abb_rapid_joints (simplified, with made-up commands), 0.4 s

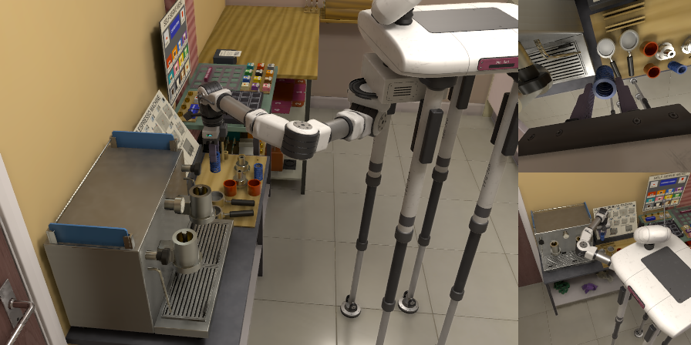R joints -46 102 86 104 78 91 -44, 726 -61 291, 0 1 -100, -26 -97 -1, 35. Torso joints 664. Base. Camera 782 1364 1211, -12 -81 -57, -99 15 0
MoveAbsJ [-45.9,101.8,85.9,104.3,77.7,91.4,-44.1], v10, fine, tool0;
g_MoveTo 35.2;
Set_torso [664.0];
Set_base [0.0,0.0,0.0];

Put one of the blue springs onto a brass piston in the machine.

MoveAbsJ [-53.3,105.1,80.8,98.8,73.6,96.8,-32.9], v300, fine, tool0;
g_MoveTo 0.0;
Set_base [-0.1,0.0,0.0];
